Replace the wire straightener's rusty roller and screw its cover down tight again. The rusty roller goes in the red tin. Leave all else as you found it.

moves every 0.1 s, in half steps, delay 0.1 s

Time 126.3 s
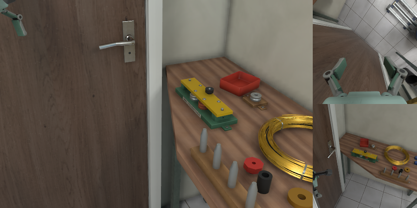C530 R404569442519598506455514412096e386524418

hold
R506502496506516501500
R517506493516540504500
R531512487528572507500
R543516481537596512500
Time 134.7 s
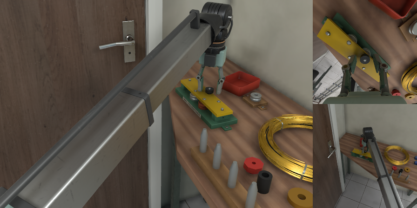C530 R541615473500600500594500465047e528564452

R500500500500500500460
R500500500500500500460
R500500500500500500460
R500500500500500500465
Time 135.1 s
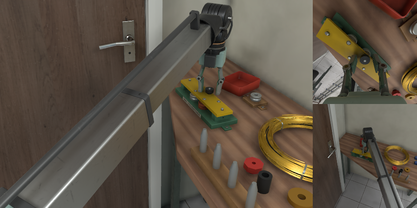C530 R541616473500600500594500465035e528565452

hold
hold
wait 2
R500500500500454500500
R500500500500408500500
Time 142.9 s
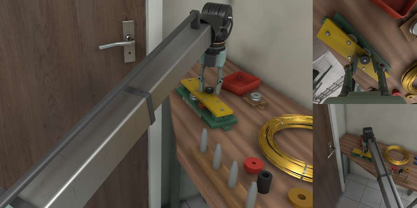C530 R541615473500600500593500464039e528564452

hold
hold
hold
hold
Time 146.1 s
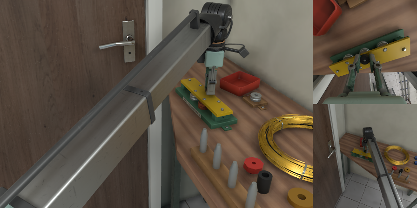C530 R541615472500600500512500401024e528564452

R500498500500376500500
R500500500500422500500
R500500500500464500500
hold
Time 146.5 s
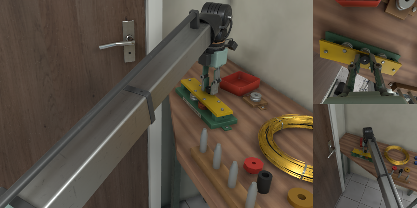C530 R541615472500600500567500426024e528564452

hold
hold
R500500500500500500514
hold
hold
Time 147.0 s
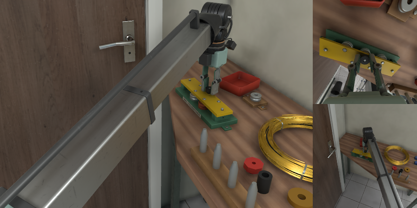C530 R541615472500600500571500429024e528564452

hold
R500500500500508500500
R500500500500546500500
R500500500500590500500
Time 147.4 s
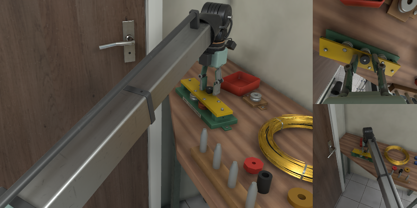C530 R541615472500600500570500429038e528564452

R500500500500624500500
R500500500500640500500
R500500500500644500500
R500500500500646500500
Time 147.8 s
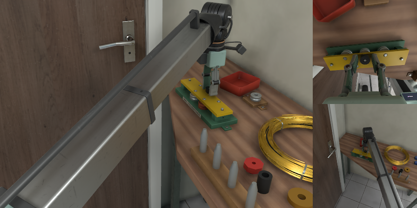C530 R541615472500600500520500402038e528564452

R500500500500646500500
R500500500500648500500
R500500500500648500500
R500500500500646500500
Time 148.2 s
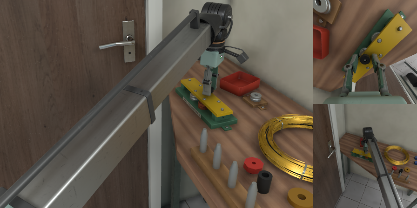C530 R541615472500600500442500419038e528564452

R500500500500646500500
R500500500500646500500
R500500500500646500500
R500500500500646500500
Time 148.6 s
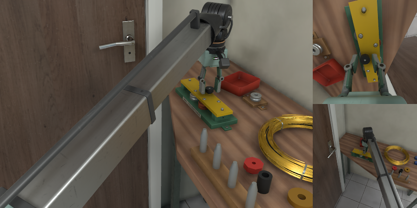C530 R541615472500600500401500488038e528564452

R500498500500646500500
R500498500500648500500
R500500500500648500500
R500500500500648500500
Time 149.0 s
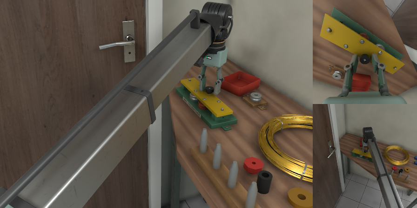C530 R541615473500600500424500565038e528564452

R500500500500646500500
R500500500500646500500
R500500500500646500500
R500500500500646500500
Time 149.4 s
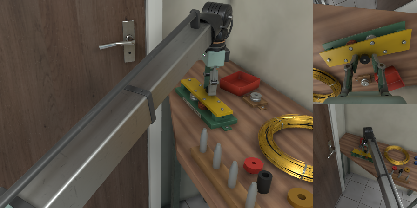C530 R541615472500600500496500600038e528564452

R500500500500646500500
R500500500500646500500
R500500500500646500500
R500500500500646500500
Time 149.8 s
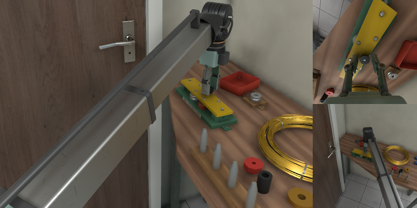C530 R541615473500600500571500571038e528564452

R500500500500648500500
R500500500500642500500
R500500500500610500500
R500500500500572500500
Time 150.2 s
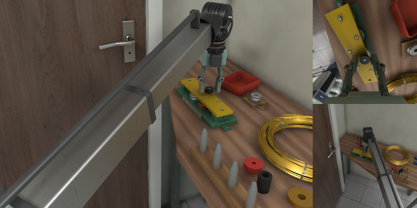C530 R541615473500600500600500496038e528564452

R500500500500536500500
hold
hold
R500500500500500500462
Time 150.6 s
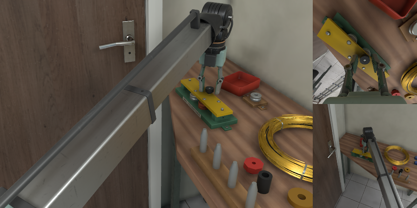C530 R541615473500600500594500465038e528564452

hold
hold
hold
R500500500500492500500
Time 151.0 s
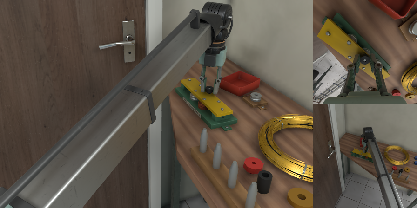C530 R541615473500600500594500465026e528564452

R500500500500454500500
R500500500500408500500
R500500500500374500500
R500500500500358500500
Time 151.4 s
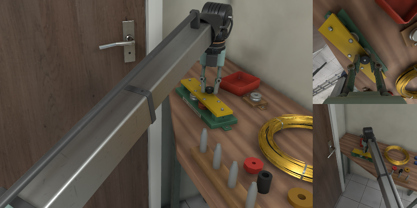C530 R541615473500600500599500484026e528564452

R500498500500354500500
R500498500500352500500
R500498500500352500500
R500498500500350500500
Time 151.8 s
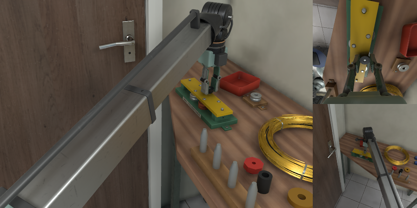C530 R541615473500600500586500552026e528564452

R500498500500350500500
R502498501500350500500
R502498501500352500500
R502498501500352500500
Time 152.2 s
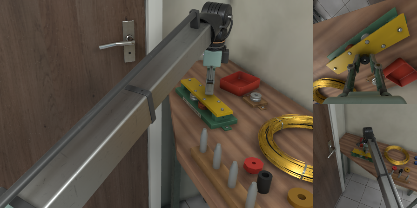C530 R541615472500600500508500600026e528564452

R502498501500352500500
R502496501500352500500
R502496501500352500500
R502496501502352501500
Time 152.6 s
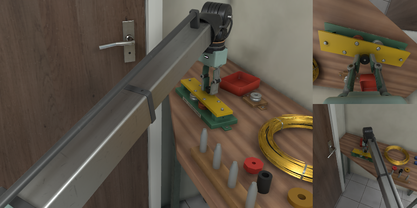C530 R541615472500600500432500573026e528564452

R502496501502350501500
R501496503502350501500
R501496503500350500500
R501496503500352500500
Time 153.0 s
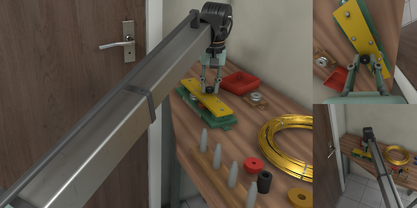C530 R541615472500600500400500498026e528564452

R499496502500352500500
R499496502502352501500
R499494502500350500500
R499494502500350500500
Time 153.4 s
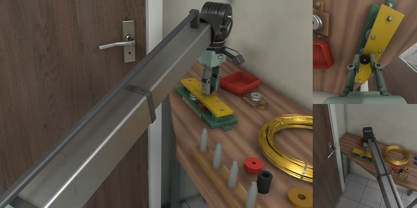C530 R541615472500600500434500425026e528564452

R500494500500350500500
R500494500500352500500
R500494500500352500500
R500494500500360500500
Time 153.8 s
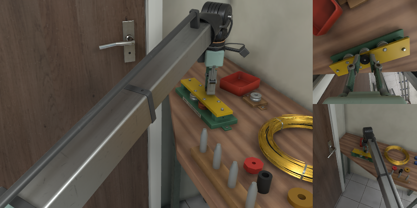C530 R541615472500600500512500401026e528564452

R500494500500398500500
R500494500500442500500
hold
hold
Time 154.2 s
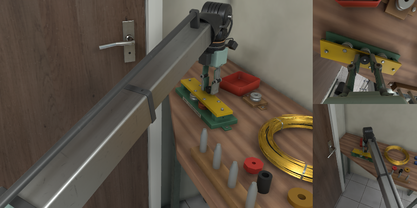C530 R541615472500600500569500427026e528564452

hold
hold
R500494500500500500513
hold
hold
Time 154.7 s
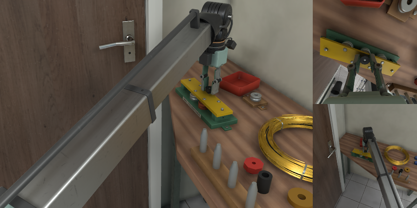C530 R541615473500600500571500429026e528564452

hold
hold
hold
R498502499500526500500
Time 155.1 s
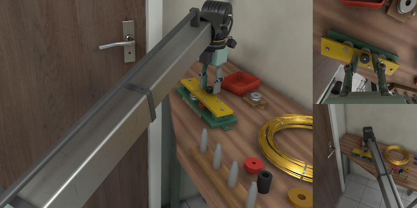C530 R541614473500600500571500429039e528563452

R498502499500570500500
R500502500500610500500
R500500500500634500500
R500500500500642500500
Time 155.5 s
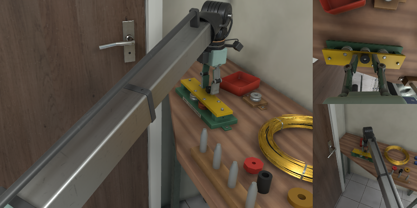C530 R541614472500600500539500408039e528563452

R500500500500646500500
R500500500500646500500
R500502500500648500500
R500502500500646500500
